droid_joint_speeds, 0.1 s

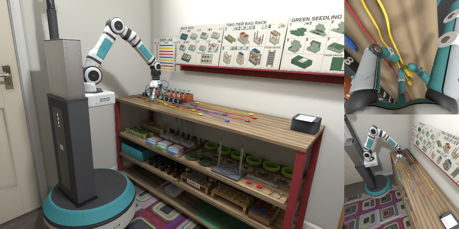R joints 9 25 110 -2 44 -112, 555 -77 824, 0 -4 -100, -25 97 -4, 29, tips 0 -22 134, 113 -37 129, 13 18 135, -13 19 135, -113 -37 129. Torso joints 562. Base. Camera -623 -1312 1173, 71 65 -27, 68 -74 2

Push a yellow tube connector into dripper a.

[0.00, -0.08, -0.02, 0.00, 0.10, -0.01, 0.93, 0.000, 0.012, -0.005, 0.000, 0.000, 0.000, 0.000, -0.010, -0.010, 0.011, -0.010, -0.008, 0.000, 0.000, 0.000, 0.000, 0.000, 0.000, 0.00]
